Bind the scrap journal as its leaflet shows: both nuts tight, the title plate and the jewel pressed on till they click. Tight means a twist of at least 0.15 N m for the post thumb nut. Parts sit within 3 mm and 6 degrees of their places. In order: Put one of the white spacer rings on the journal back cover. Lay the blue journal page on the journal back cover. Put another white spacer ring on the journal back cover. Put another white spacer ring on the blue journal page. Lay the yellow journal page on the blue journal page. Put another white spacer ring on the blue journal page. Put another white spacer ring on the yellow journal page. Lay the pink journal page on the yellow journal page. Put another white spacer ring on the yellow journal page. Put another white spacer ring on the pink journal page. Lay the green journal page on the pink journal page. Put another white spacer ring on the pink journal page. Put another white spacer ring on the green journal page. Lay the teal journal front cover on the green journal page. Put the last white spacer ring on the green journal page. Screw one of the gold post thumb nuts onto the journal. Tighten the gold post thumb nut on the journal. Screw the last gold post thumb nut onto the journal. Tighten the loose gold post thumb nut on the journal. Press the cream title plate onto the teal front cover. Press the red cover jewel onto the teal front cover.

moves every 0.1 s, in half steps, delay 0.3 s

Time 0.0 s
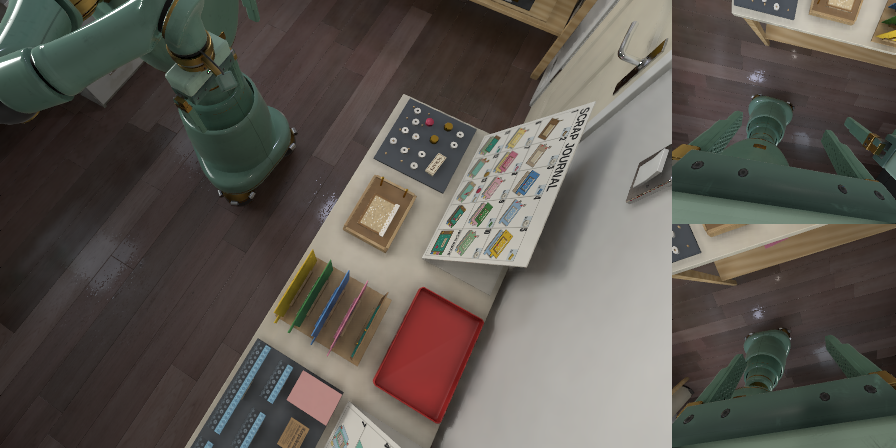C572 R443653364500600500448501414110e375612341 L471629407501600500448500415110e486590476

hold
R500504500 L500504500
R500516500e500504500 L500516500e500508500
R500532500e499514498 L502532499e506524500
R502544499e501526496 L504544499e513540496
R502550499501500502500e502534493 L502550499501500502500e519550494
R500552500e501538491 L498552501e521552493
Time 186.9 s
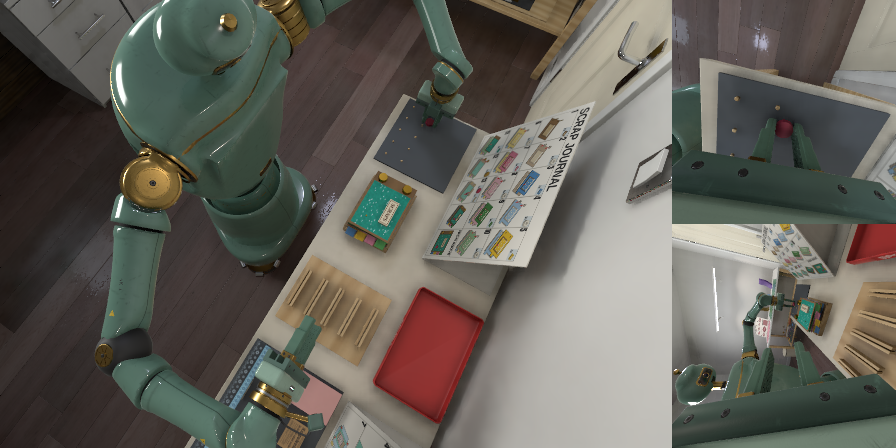C572 R489677263544521587524591466030e402677249 L568731407500600500587500451023e537651467

L493452492
L476446465
L459450436
L446460416
L441470412
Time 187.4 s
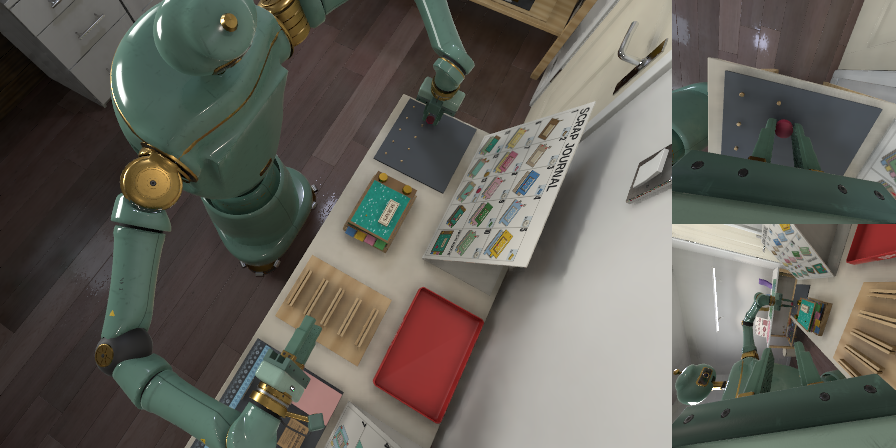C572 R489677263544521587524591466030e402677249 L567726407500600500587500451023e536650468

L441474412
L442474411
L442472411
L441474412
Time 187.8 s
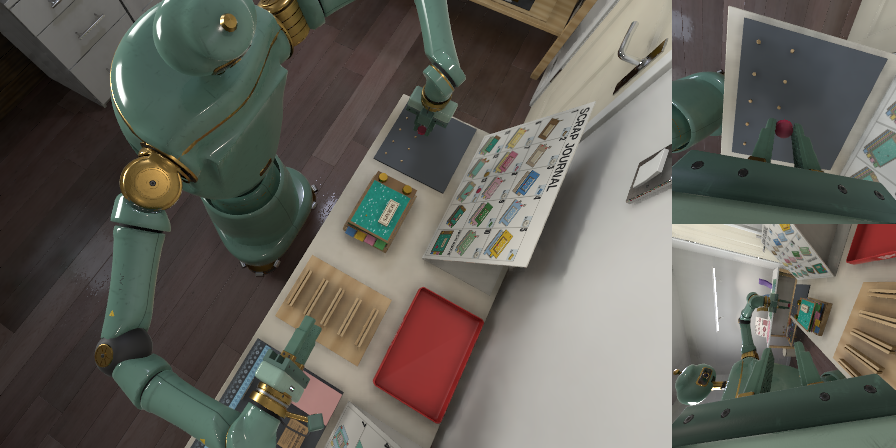C572 R489677263544521587524591466030e402677249 L557717389501600501587500451023e540644457

L440482410
L439490408
L441494407
L441498407
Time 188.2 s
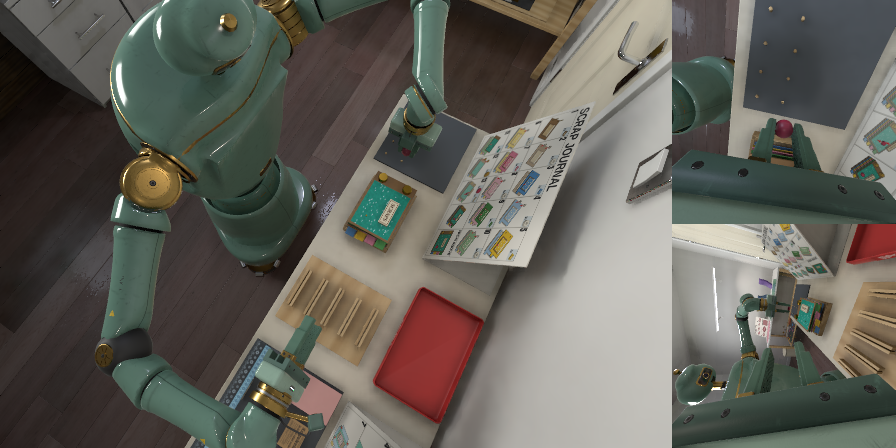C572 R489677263544521587524591466030e402677249 L544711370501600501587500451023e543640439

L439504408
L441508412
L454512428
L467512450
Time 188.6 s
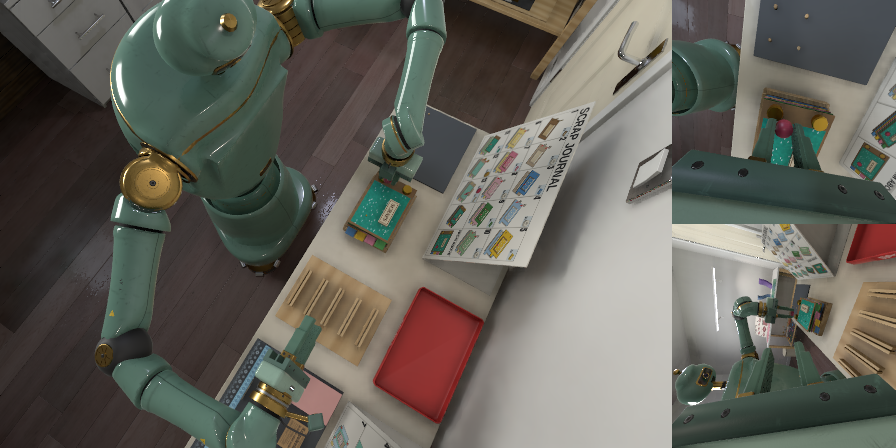C572 R489677263544521587524591466030e402677249 L531710349500600501587500451023e543640418

L483508474
hold
hold
hold
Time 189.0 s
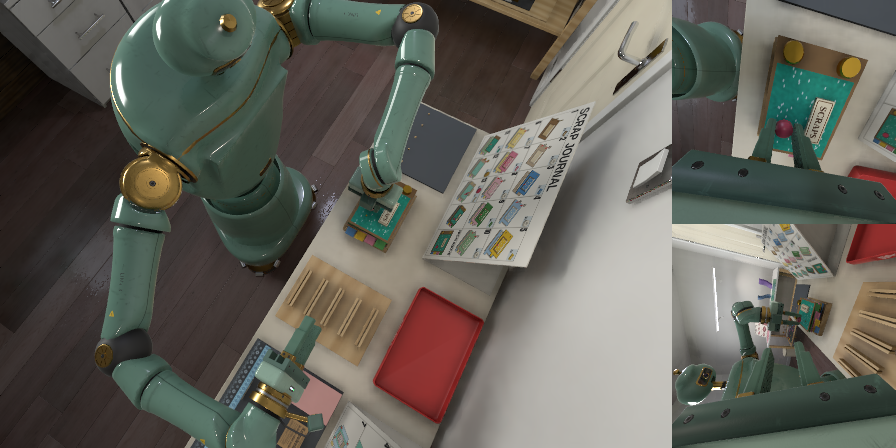C572 R489677262544521587524591466030e402677249 L521712333500600501587500451023e538642401

L495506491
L493514483
L494516489
L497512497
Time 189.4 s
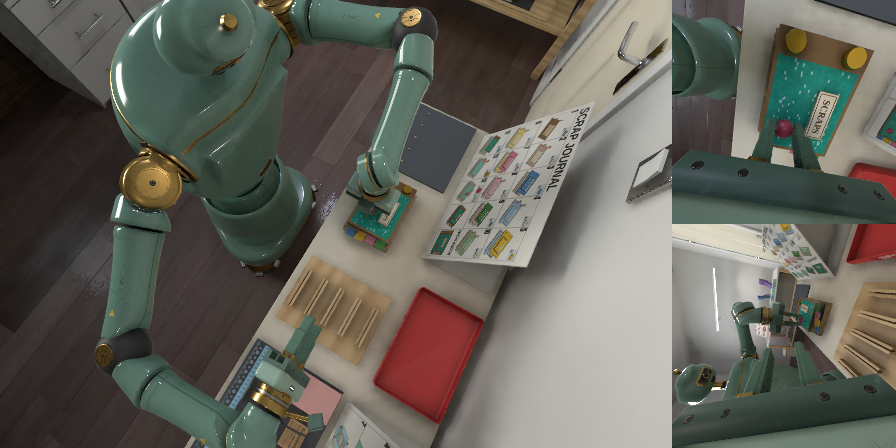C572 R489677263544521587524591466030e402677249 L520713332500600500587500451023e538643400

L500510500
L500510500
hold
hold
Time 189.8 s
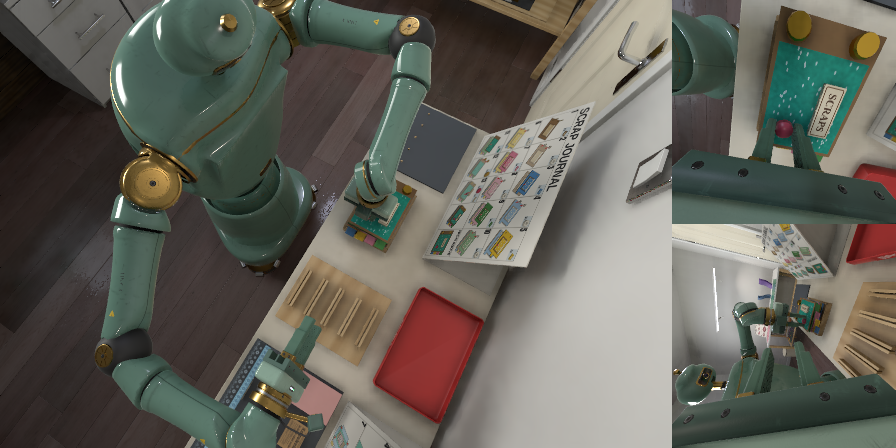C572 R489677263544521587524591466030e402677249 L519716329500600500587500451023e537645397

L501500502
L501494502
hold
hold
hold
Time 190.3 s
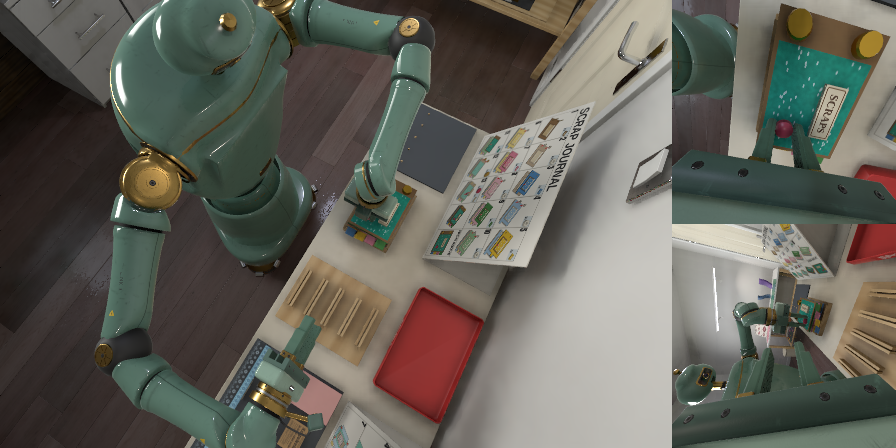C572 R489677263544521587524591466030e402677249 L519717329500600500587500451023e537645397

hold
L500498500
L500500500500500500515
L500500500500500500508
L498496501500500500494
L499470504
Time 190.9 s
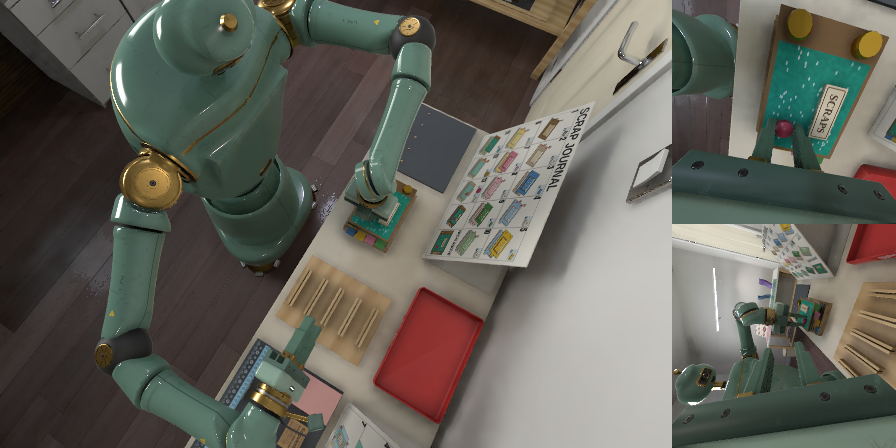C572 R489677263544521587524591466030e402677249 L519716330500600500587500451023e538645397

L503440510500500500517
L515422529
L525416547500500500510
L525424547
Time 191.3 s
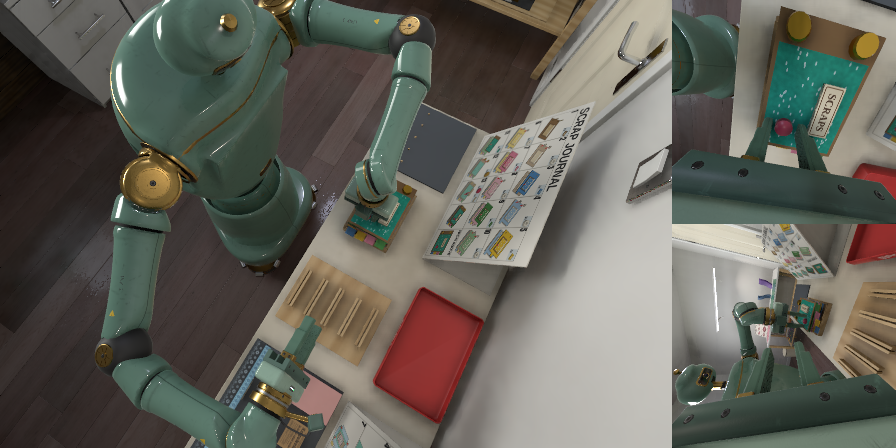C572 R489677262544521587524591466030e402677249 L520714330500600500587500451033e537643398

L520440538
L511468522
L502490508
hold
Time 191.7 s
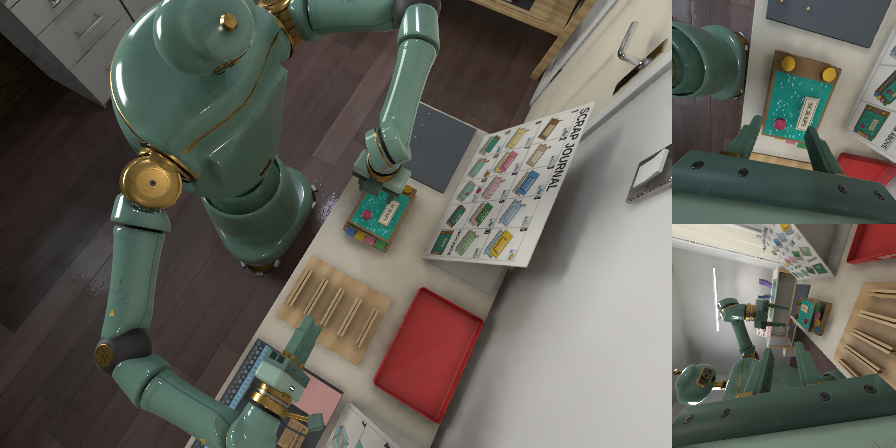C572 R489676263544521587524591466030e402677249 L524696338500600499587500451060e538633408

hold
hold
hold
hold
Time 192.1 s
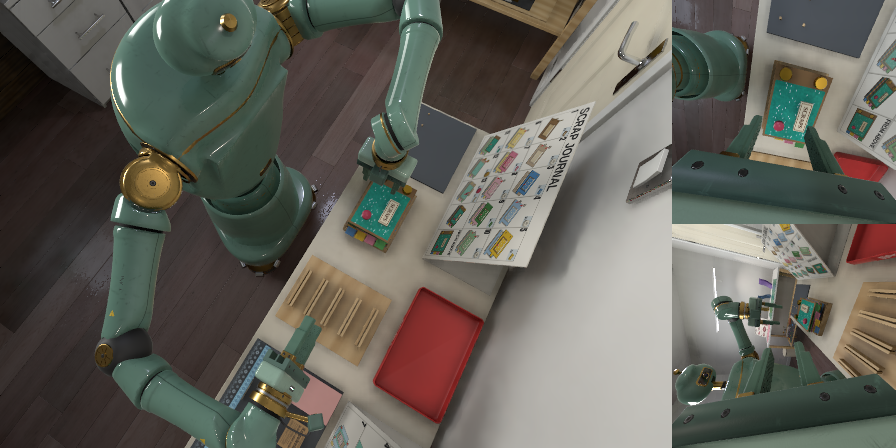C572 R489677263544521587524591466030e402677249 L526692340500600500587500451060e538631411

hold
hold
hold
hold
